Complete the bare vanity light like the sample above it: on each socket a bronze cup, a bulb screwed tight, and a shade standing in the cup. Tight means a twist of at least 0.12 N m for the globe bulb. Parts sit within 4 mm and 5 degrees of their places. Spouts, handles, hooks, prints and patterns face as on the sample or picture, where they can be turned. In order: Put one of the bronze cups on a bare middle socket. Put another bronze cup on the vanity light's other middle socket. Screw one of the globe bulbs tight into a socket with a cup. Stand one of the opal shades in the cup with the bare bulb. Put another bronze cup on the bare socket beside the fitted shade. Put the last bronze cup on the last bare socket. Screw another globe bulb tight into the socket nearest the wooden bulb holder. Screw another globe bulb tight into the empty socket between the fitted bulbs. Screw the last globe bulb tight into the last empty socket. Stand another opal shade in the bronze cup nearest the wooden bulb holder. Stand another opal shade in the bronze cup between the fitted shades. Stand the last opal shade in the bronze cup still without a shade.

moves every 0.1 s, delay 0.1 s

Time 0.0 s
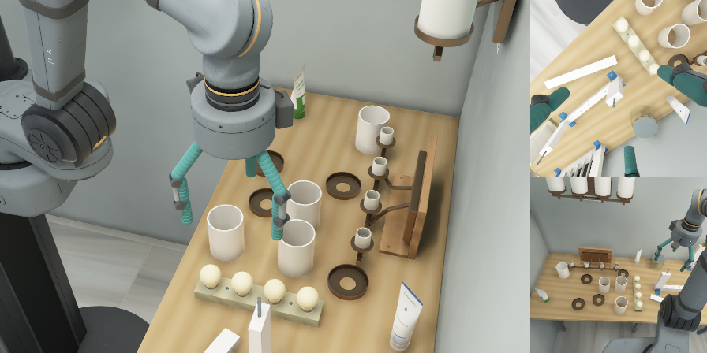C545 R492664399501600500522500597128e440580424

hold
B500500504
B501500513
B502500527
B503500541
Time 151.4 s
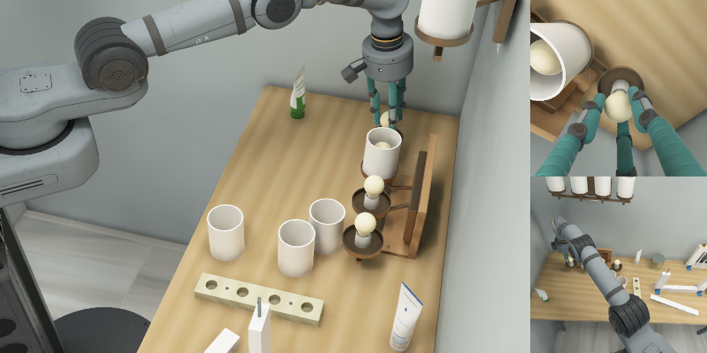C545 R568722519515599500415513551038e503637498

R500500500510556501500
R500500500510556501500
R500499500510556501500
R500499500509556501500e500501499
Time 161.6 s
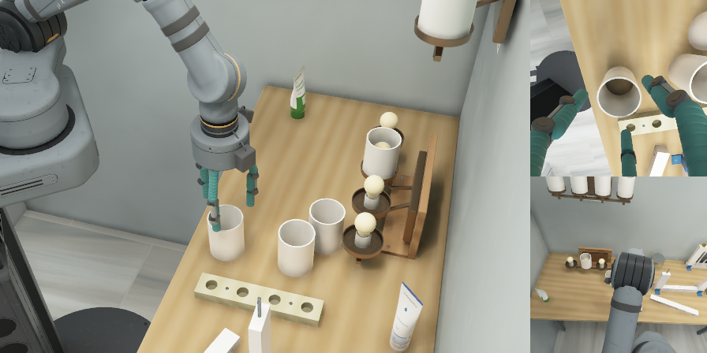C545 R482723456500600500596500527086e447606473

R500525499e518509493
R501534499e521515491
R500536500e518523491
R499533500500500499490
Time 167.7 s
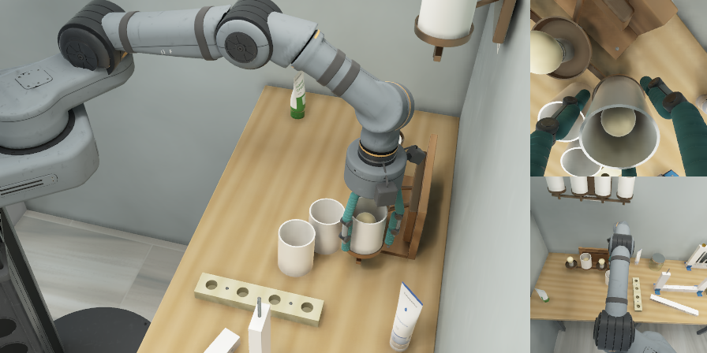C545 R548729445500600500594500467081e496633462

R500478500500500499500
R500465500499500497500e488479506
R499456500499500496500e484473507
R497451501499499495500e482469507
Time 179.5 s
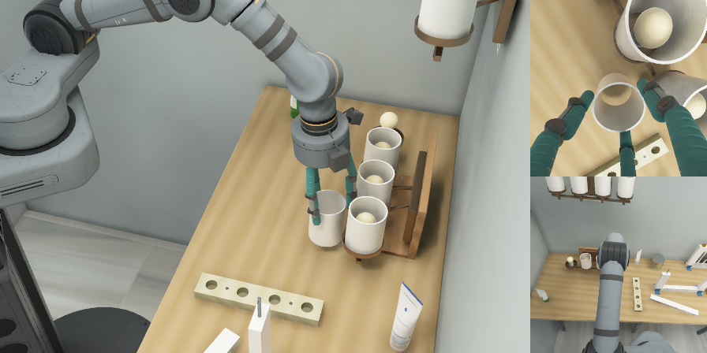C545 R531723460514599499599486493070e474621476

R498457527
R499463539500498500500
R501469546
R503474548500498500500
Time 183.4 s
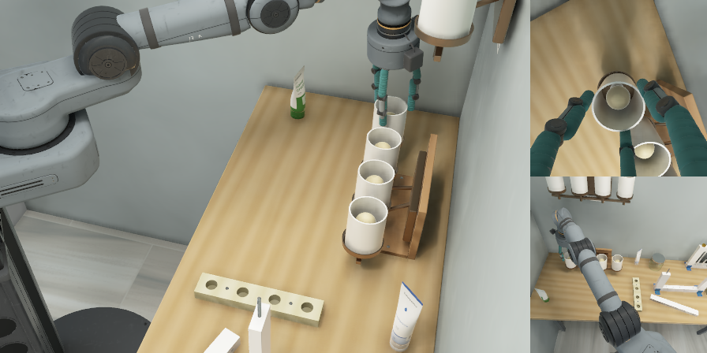C545 R568713519512599507599488501070e502640499

hold
hold
R500500500500500500513
hold
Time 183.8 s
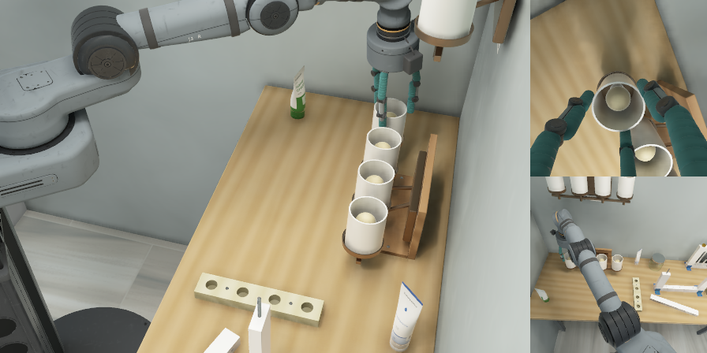C545 R568714519512599507599488501070e502641499

hold
hold
hold
hold
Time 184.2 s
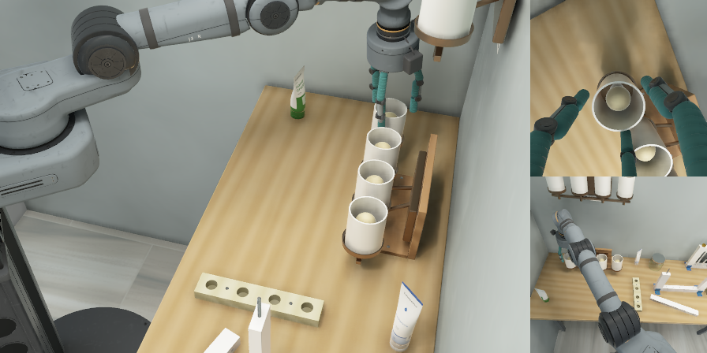C545 R568714519512599506599488501083e502641499

R499496501
R497489501
R489481504500500501500
R476477507499500502500e481476514
R465478510498500504505
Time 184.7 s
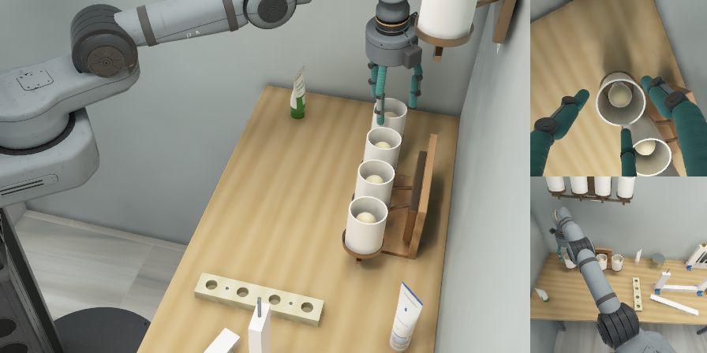C545 R566710520511599507599489501083e501637500

R456484513497500505500
R455491512496500506508
R455496512496500506500
R461498510496500505500
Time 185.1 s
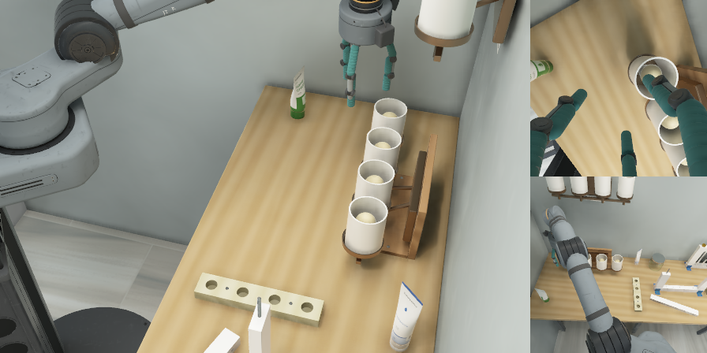C545 R549703525506600504600494502091e488625508

R470499508497500504500
R482500504
R493501501
R498501500
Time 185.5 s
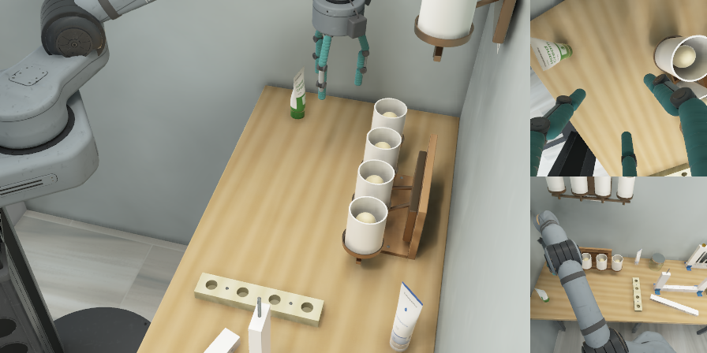C545 R537702528501600500600499502092e480620512

hold
hold
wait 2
R500501501
hold
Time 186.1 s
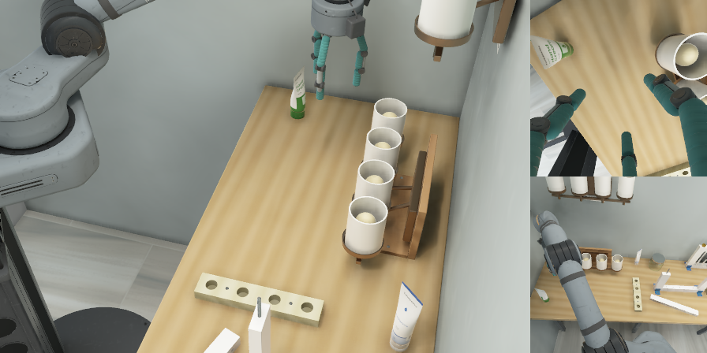C545 R536702528500600500600500502092e480620512

hold
hold
hold
hold
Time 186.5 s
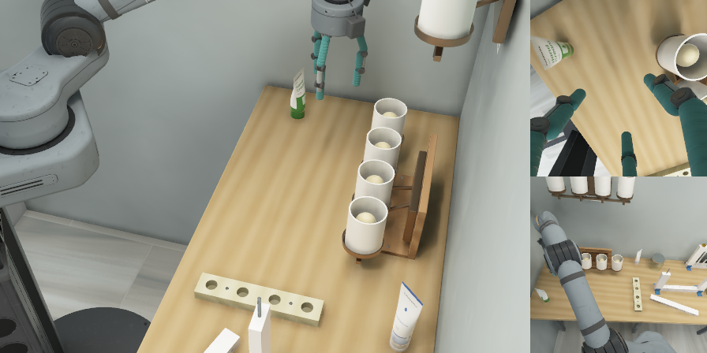C545 R536703528500600500600500502092e480620512

hold
hold
hold
hold
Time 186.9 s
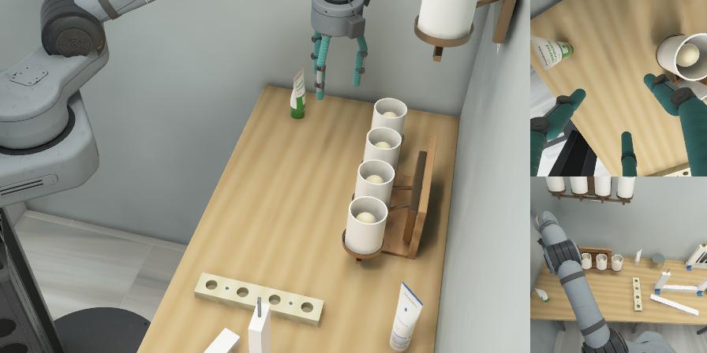C545 R536703528500600500600500502092e480620512

hold
hold
hold
hold
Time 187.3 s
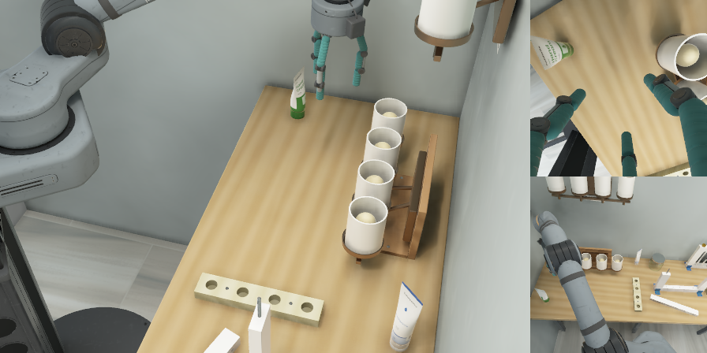C545 R536703528500600500600500502092e480620512

done
